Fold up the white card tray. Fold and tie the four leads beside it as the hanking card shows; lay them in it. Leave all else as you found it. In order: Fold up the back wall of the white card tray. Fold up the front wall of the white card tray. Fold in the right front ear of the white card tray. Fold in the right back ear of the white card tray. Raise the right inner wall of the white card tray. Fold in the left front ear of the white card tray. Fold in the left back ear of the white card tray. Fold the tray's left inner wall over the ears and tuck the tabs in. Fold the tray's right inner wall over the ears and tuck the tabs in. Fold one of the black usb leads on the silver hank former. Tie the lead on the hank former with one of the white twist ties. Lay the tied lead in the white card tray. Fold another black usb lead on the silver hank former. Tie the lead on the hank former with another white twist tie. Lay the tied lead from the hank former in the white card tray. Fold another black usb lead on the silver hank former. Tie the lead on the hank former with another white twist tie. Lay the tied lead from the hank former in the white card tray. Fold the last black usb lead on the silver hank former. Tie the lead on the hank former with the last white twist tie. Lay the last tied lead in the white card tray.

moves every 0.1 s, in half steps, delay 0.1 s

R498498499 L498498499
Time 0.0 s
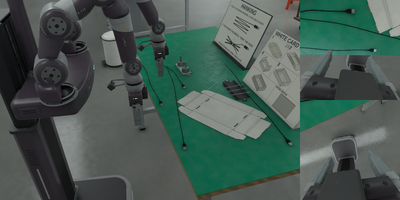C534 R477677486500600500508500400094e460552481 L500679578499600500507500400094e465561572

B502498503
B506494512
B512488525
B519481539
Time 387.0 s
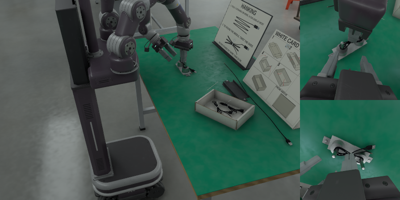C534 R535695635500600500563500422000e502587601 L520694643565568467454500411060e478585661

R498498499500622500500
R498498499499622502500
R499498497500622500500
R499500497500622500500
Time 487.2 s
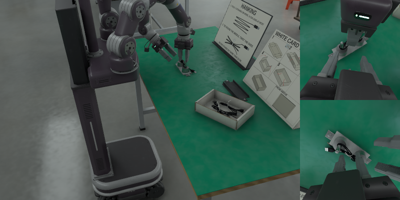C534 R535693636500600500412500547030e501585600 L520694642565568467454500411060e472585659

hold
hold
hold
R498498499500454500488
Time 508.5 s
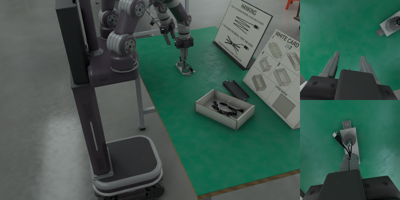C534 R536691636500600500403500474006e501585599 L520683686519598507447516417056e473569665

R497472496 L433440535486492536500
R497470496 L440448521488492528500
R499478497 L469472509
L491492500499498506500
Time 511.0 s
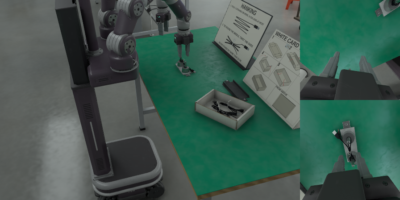C534 R535688635500600500403500474033e500584599 L509674691500600500450500414056e469565667

R498540499
R498548499
R499550497
R499546497
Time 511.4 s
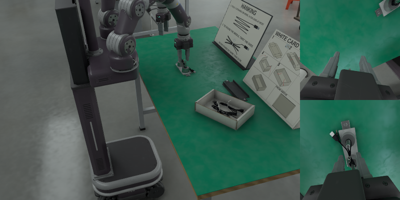C534 R535699635500600500403500474033e503590602 L509674691500600500450500414056e469565667

R499528497
hold
R498500499
R499498497501500498483
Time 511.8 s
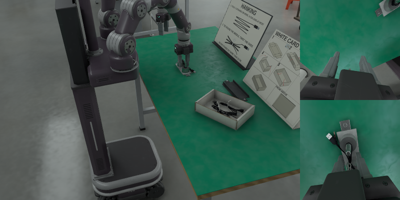C534 R535702635500600500403500474033e504592603 L509674691500600500450500414056e469565667

R499498497
hold
hold
R498498499500500500483
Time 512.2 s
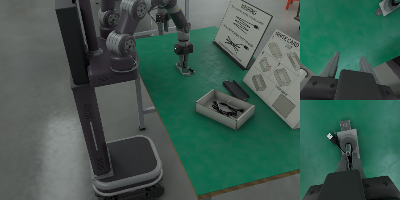C534 R535702635500600500403500474016e504592602 L509674691500600500450500414056e469565667

hold
hold
hold
hold
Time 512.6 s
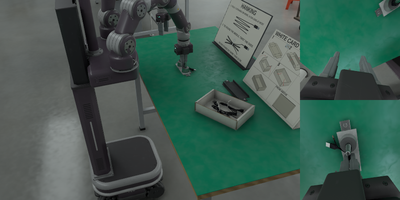C534 R535702635500600500403500474006e504592603 L509674691500600500450500414056e469565667

hold
Le493508496
R498492499
R498486499
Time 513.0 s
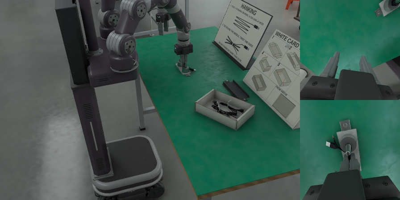C534 R535703635500600500403500474006e503593602 L509675691500600500450500414056e468566667

R498482499
R500484500
R500482500
R499480502
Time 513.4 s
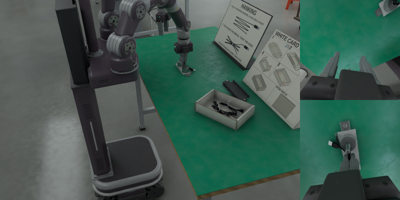C534 R535700635500600500403500474006e503591601 L509674690500600500450500414056e468566667

R498480504
R500478504
R500478504
R500478504
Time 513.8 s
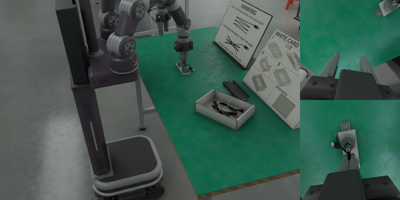C534 R535697634500600500403500474005e502589600 L509674690500600500450500414056e468566667

R500474504
R500472504
R500470504
R500466504
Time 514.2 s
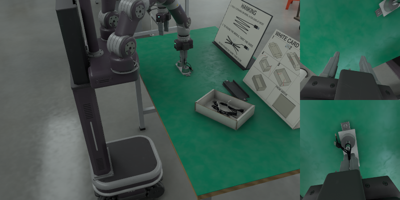C534 R535695635500600499403500474005e501588600 L510674691500600500450500414056e468566667

R500456504
R500448504
R499446506
R499456506
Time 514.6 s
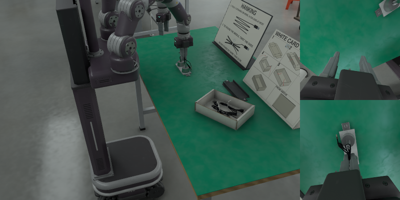C534 R535689634500600500403500474005e499583598 L509674690500600500450500414056e468566667

R500476504
hold
hold
hold
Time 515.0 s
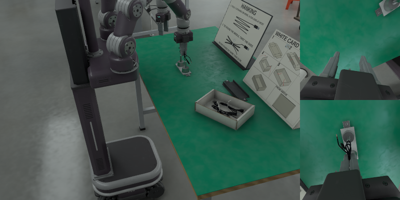C534 R535685636500600500403500474005e499582597 L509674691500600500450500414056e468566667

hold
hold
hold
R504456475
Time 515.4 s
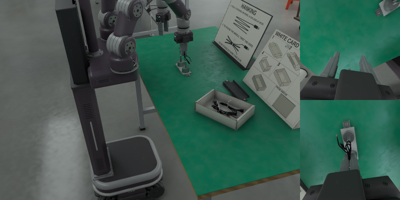C534 R535685635500600500403500474005e499582597 L509674691500600500450500414056e468566667

R511418447
R517418419500496500500
R522448396498490499500
R527476381496484498500
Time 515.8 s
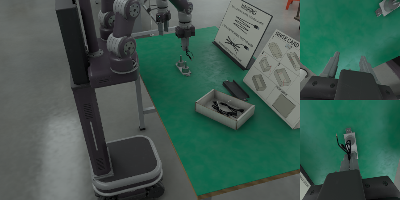C534 R538672624501600501404501472005e495572585 L509674691500600500450500414056e468566667

R530492371495482497500
R530498367495482497500
R528498366496482498500
R529498364497480496500
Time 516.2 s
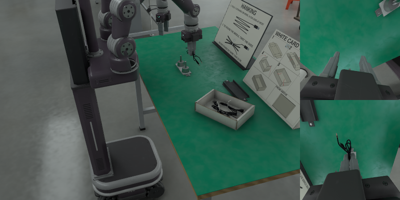C534 R545670598502600499408502461005e496568573 L509674691500600500450500414056e468566667

R529498364496480495500
R528500366496482495500
R530500367495482497500
R530498367495480497500
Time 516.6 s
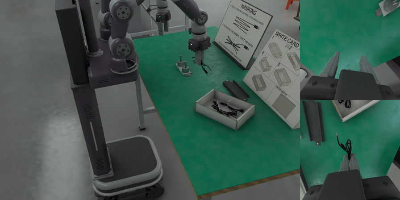C534 R552670571505600499414504449005e498568561 L509674691500600500450500414056e468566667

R530498367496480495500
R531498365496482495500
R530500367496482495500
R529502369496482495500
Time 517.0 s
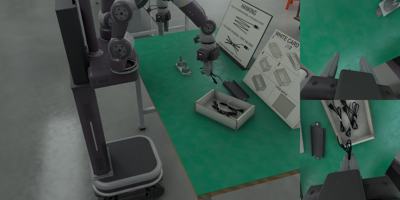C534 R559670543507600498422504437005e502570550 L509674690500600500450500414056e468566667

R528506375496482495500
R522524399496486500500
R516548429498490504500
R511572461501494507500
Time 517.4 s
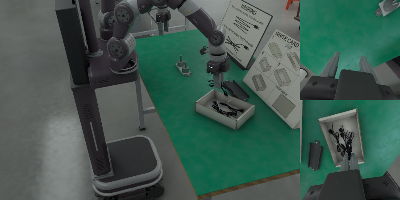C534 R564674521508600498430504429005e508577539 L509674690500600500450500414056e468566667

R506584485503498508500
R491580504503500508500
R479570519502500505500
R470564527
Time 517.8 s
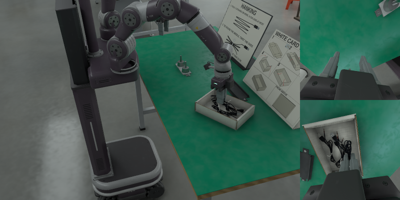C534 R565691518501600500430501428005e516587536 L510674690500600500450500414056e468566667

R468560528501500503500
R475556523
R486548513500500500511
R493528505
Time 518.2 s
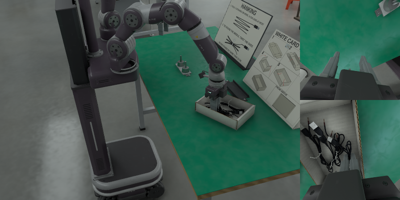C534 R559703523500600500430500428005e518592537 L509674690500600500450500414056e468566667

R495508502
R497498501
hold
hold
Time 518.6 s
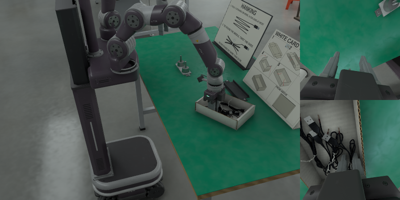C534 R559706523500600500430500428016e519593537 L509674690500600500450500414056e468566667

hold
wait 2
R497498501
hold
hold
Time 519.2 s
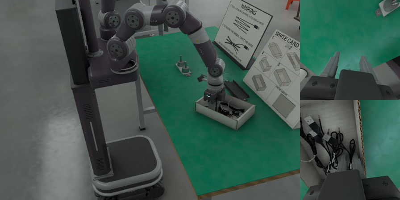C534 R559706524500600500430500428016e519593537 L509674690500600500450500414056e468566667

R499454502
R501408498500500500519
R509384482498500495500
R517384462497500489539
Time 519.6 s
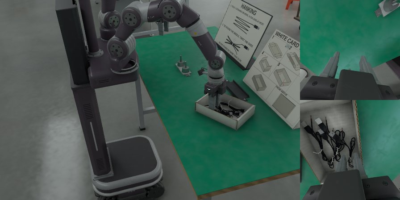C534 R560691522502600500430501428035e513584538 L509674690500600500450500414056e468566667

R527384447494500486500
R529392443494500486500
R519430463496500491500
R506472485
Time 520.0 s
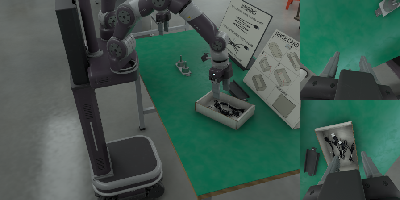C534 R565671512511599496431505428060e506575537 L509674690500600500450500414056e468566667

hold
R499498502
hold
hold
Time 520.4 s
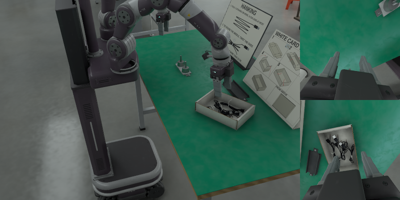C534 R566670512511599496431505428060e506575537 L509674690500600500450500414056e468566667

R458490539501490503500
R415480578501482507500
R393474598501478507500
R391474599503476508500
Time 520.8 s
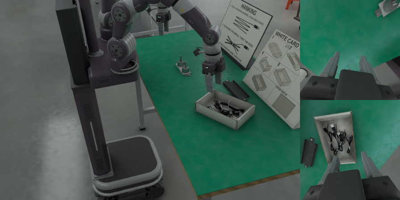C534 R552667524508600497438503421060e496567544 L509674690500600500450500414056e468566667

R393476598504476509500
R393476598503478511500
R393476598503478511500
R398478589503478511500
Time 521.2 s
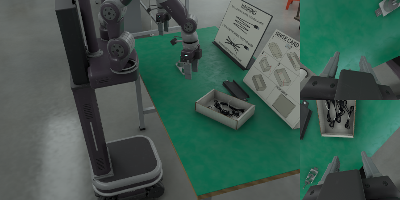C534 R528662547503600499454500411060e477559554 L509674690500600500450500414056e468566667

R432486557
hold
hold
hold
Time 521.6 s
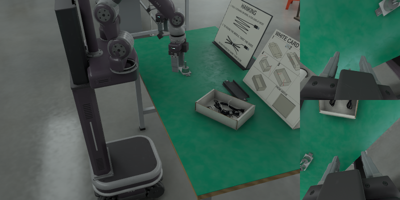C534 R522661552501600499457500410060e470558556 L509674691500600500450500414056e468566667

R497500501502498501500
hold
R497498501500500500500
hold
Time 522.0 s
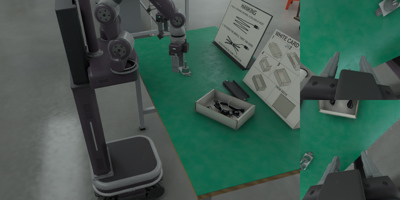C534 R522661552500600500457500410060e470558556 L509674691500600500450500414056e468566667

hold
hold
hold
hold
